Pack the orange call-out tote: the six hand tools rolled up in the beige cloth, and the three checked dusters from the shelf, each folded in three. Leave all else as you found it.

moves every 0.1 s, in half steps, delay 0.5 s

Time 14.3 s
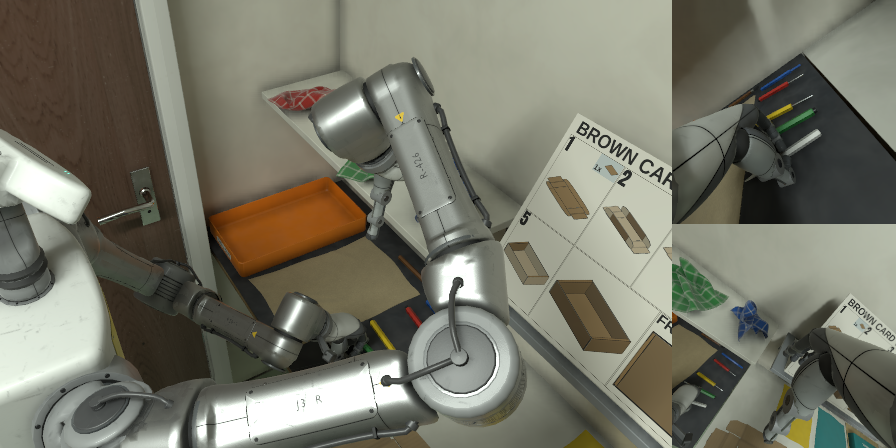C540 R524654439500600500586500551104t509490633i525612635m507613635r489613631e530627347 L504778470500600500424500435000t518459622i519436622m507453575r489456566e407746493

L497478501t500496499
L499478502t500496499r500499499
L497476510t500496499
L490476520500502500500t500496499i501504499
L485476537500506500500t500496499e483484536
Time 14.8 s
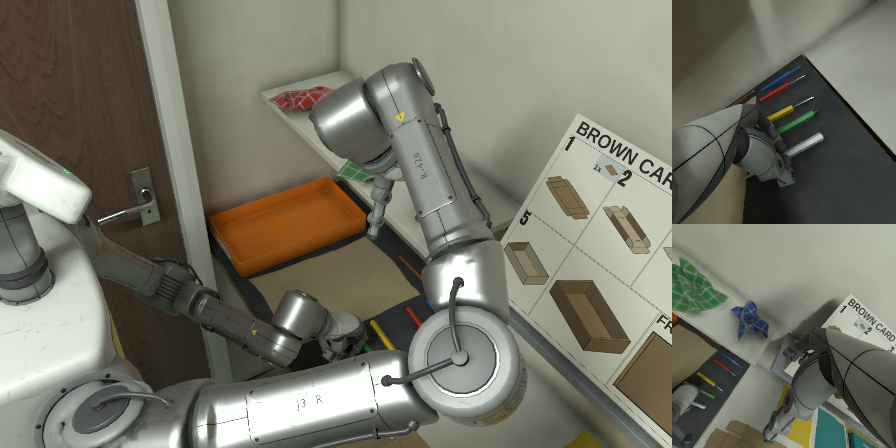C540 R525654439500600500586500551104t509490633i525612635m507613635r489613631e530627347 L504776470500600500424500435000t518458622i519437623m507452570r489455563e408746494

L480478553500508500500e474478547
L478480564500508500500e466476549
L478484568500508500500t500495498i500504498e461478546
L476490567500508500500e458478543
L477496566500506500500e456478542
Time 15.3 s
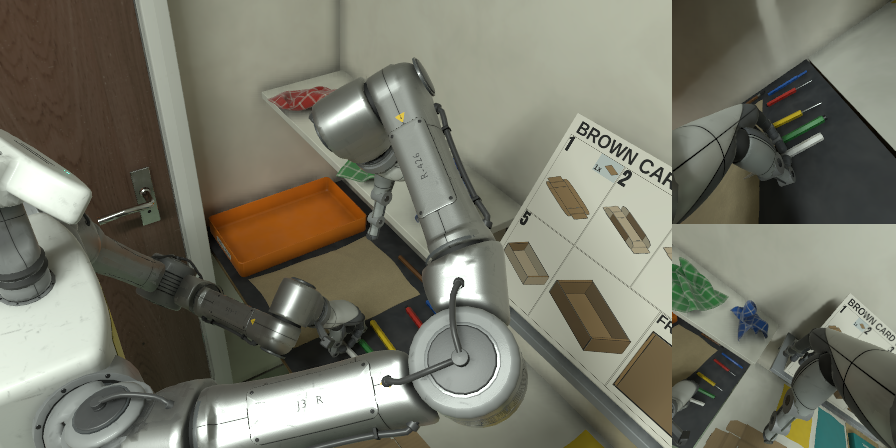C540 R525654439500600500586500551104t509490633i525612635m507613635r489613631e530627347 L503770473500600500423500436000t518458622i519437623m507452569r489454562e408744495

L477500570500506500500
L476502574500508500500
L475504576500508500500
L476504572501506498500
L473502568501504498500
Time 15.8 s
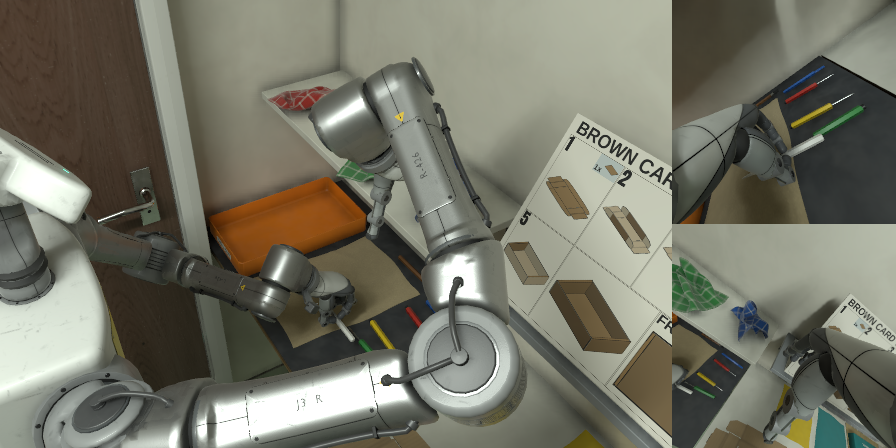C540 R524654439500600500586500551104t509490633i525612635m507613635r489613631e530627347 L498767491500600500419500442000t518458622i519437623m507452569r489454562e398739508

L496494500501500498500 B500500500
L493500503500500500500
hold
hold
hold
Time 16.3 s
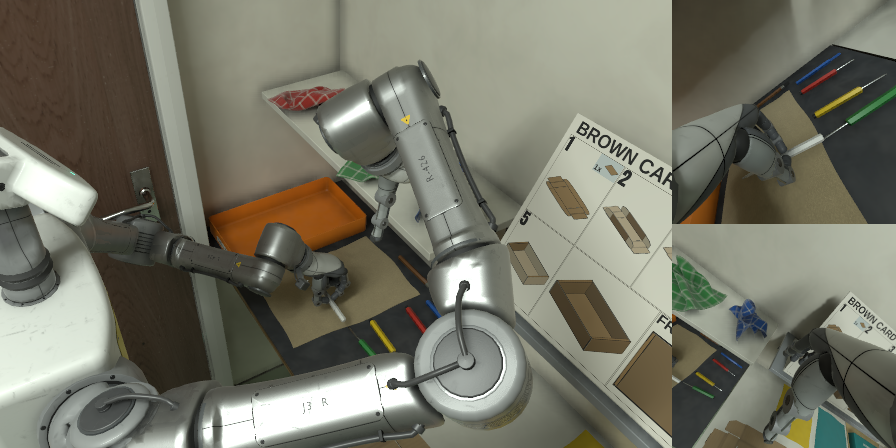C540 R526655438499600500586500551104t509490633i525612635m507613635r489613631e530627346 L494768505499600500416499446000t518458622i519437623m507452569r489454562e388733516

L496496500e506506494
Le505512487
Le504518481
Le503518483
hold
hold
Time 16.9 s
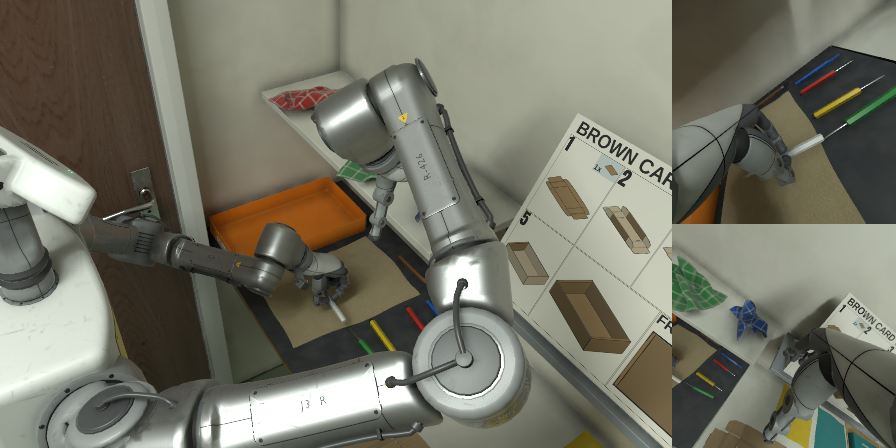C540 R525654438500600500586500551104t509490633i525612635m507613635r489613631e530627346 L494768504499600499415499447000t518458622i519437623m507452569r489454562e388733516

hold
hold
Le503508490
Le505532464
Le509552435
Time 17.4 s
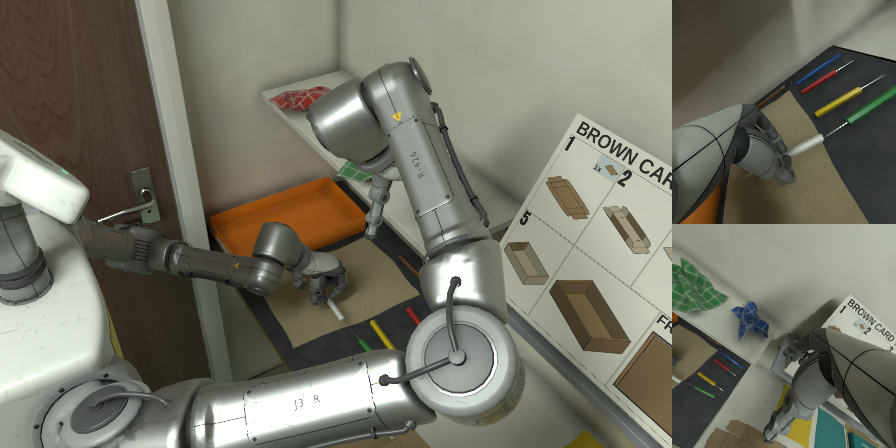C540 R524654439500600500586500551104t509490633i525612635m507613635r489613631e530627346 L493768505500600499416499446000t518458622i519437623m507452569r489454562e388737513

Le515556420
Le520552416
Le524548414
Le527542411
Le525528431
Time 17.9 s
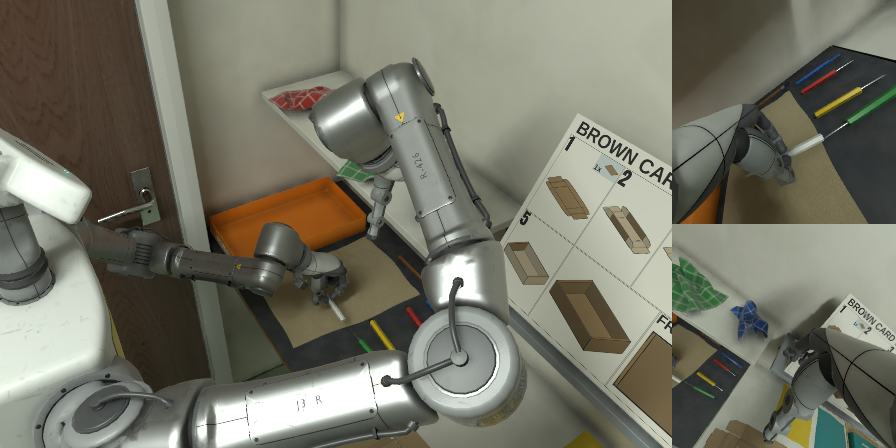C540 R525654439500600500586500551104t509490633i525612635m507613635r489613631e530627346 L494768505499600499416499446000t518458622i519437623m507452569r489454562e389743505

hold
Lt500495498i501504499
Lt500495498
Lt500495498
Lt500495498
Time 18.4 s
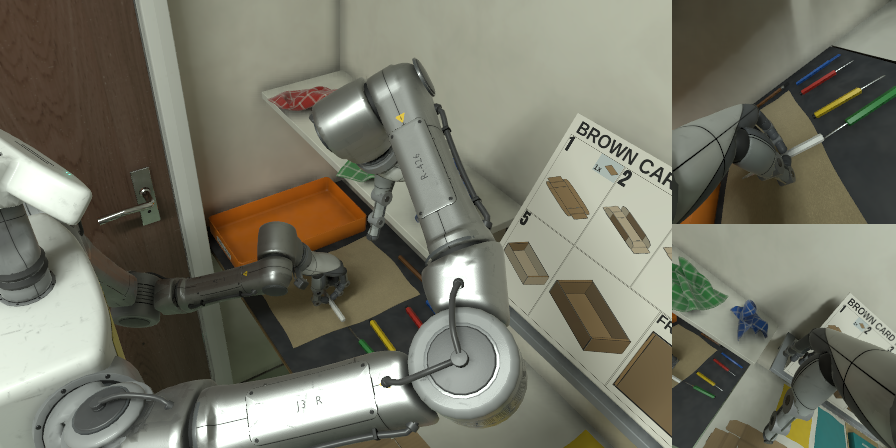C540 R525654439500600500586500551104t509490633i525612635m507613635r489613631e530627346 L494768505500600499416499446000t518458622i519437623m507452569r489454562e393753487

L496500511t499495498
L489502526500502500500t499495498
L485506540501504498500t499495498
L482508550501504498500t499495498
L482510545500504500500t499495498
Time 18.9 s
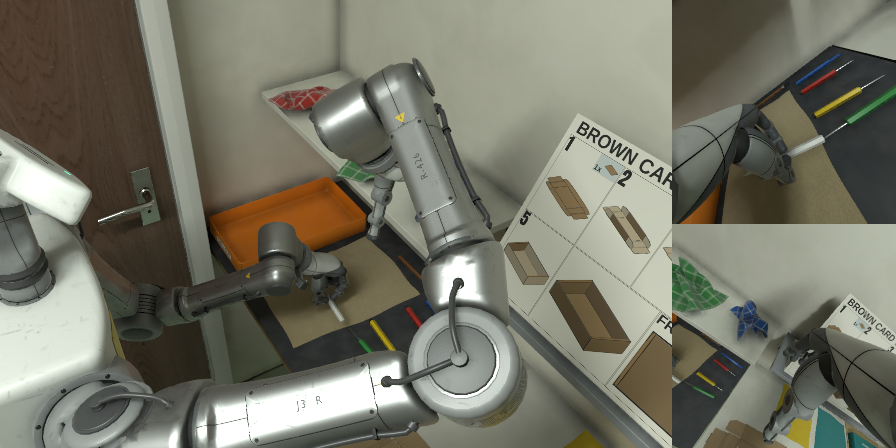C540 R525654439500600500586500551104t509490633i525612635m507613635r489613631e530627346 L494768505499600500416499446000t518458622i519438623m507452569r489454562e394755483

L485510537500504500500t499495498
L490512524
L492516514
L493518508
L495520504
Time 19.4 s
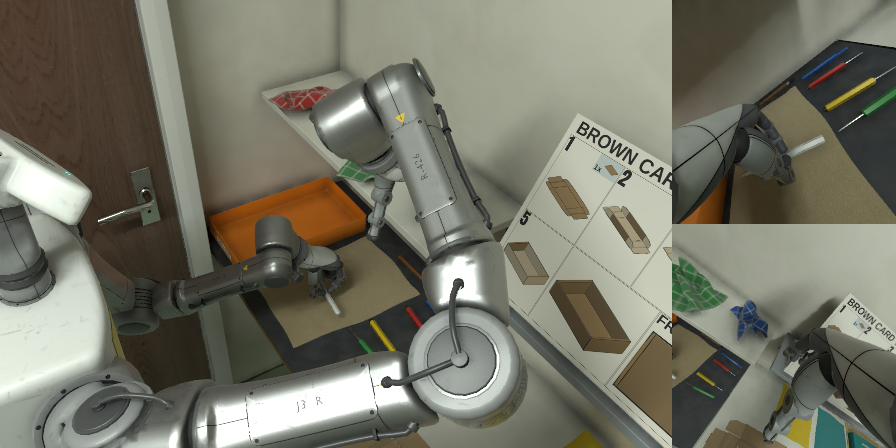C540 R525654439500600500586500551104t509490633i525612635m507613635r489613631e530627346 L491770514500600500414500449000t518458622i519438623m507452569r489454562e389753488

L498518503
L496514502
L497508501
hold
hold
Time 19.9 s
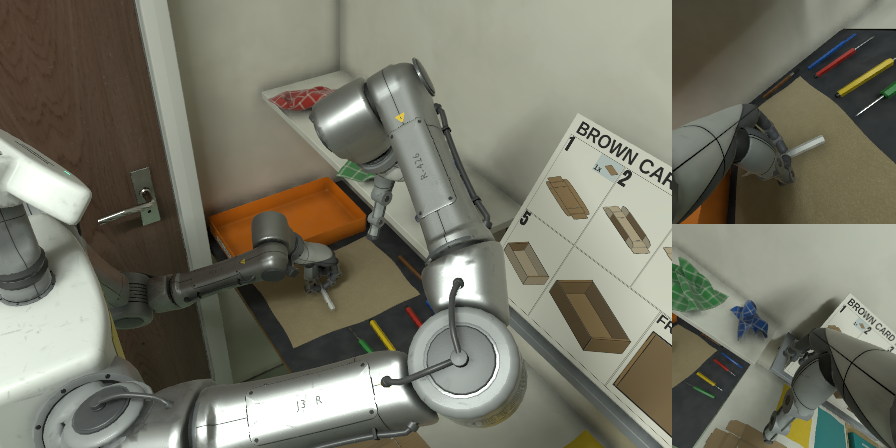C540 R525654439500600500586500551104t509490633i525612635m507613635r489613631e530627346 L489774519500600500414500450000t518458622i519438623m507452569r489454562e386753489

Lt500496498
Lt500498499i500502499
Lt500501500i500499500
hold
Lt500501500
Lt500501500i500499500
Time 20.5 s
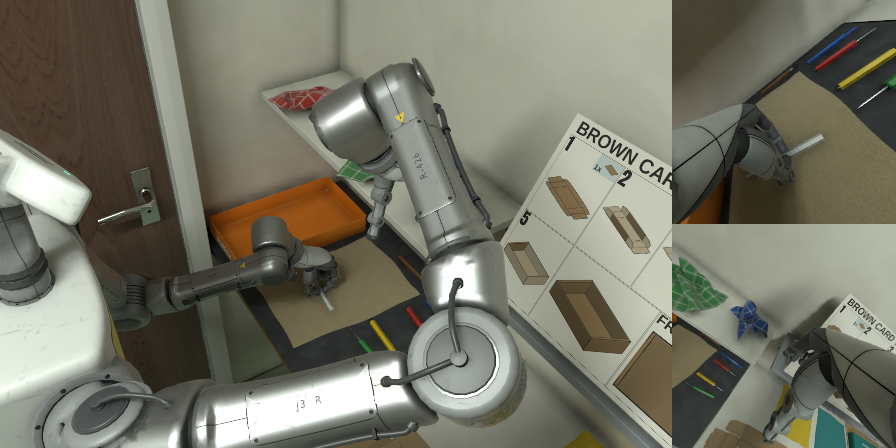C540 R525654439500600500586500551104t509490633i525612635m507613635r489613631e530627346 L489777520500600500414500450000t518458622i519437624m507452569r489454562e386754489

Lt500502500i500497500
Lt499507500i499493500m500500502r500501501
Lt499509500i499493500m500501506r500502505
Lt499507500i499496500m500500506r500501506
Li499500500m500500506r500501506
